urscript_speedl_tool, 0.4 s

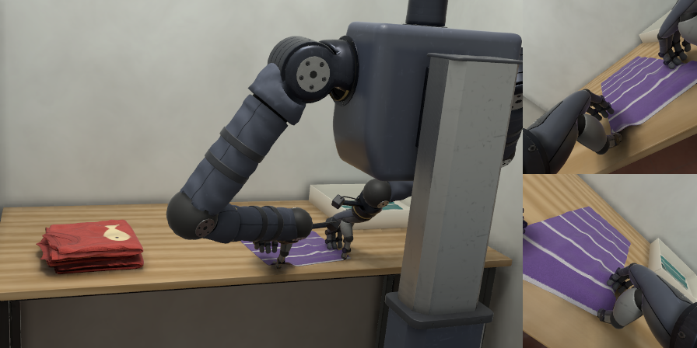R 251 594 1586, -5 100 2, -43 -4 90, 49, tips 15 16 124, 21 80 125, 4 80 125, -12 78 122, -28 80 110. L 79 583 1483, -7 93 36, 31 36 -88, 40, tips 15 -18 124, 21 -73 126, 4 -73 125, -13 -74 122, -29 -74 110. Base. Camera 610, 2 24 97, 100 -7 0

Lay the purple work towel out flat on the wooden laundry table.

speedl(in_tool([0.000, -0.015, 0.001, 0.00, 0.00, 0.00]), a=5) # right
rq_move(129) # right
set_thumb([0.002, 0.036, 0.002]) # right
set_index([-0.001, -0.017, 0.000]) # right
set_middle([0.000, -0.013, 0.001]) # right
set_ring([0.000, -0.009, 0.001]) # right
set_little([0.001, -0.006, -0.001]) # right
speedl(in_tool([0.001, 0.022, -0.005, -0.43, 0.00, -0.01]), a=5) # left
rq_move(136) # left
set_thumb([0.000, 0.000, 0.000]) # left
set_index([0.000, 0.000, 0.000]) # left
set_middle([0.000, 0.000, 0.000]) # left
set_ring([0.000, 0.000, 0.000]) # left
set_little([0.001, -0.011, -0.002]) # left
set_base([0.000, 0.000, 0.000])
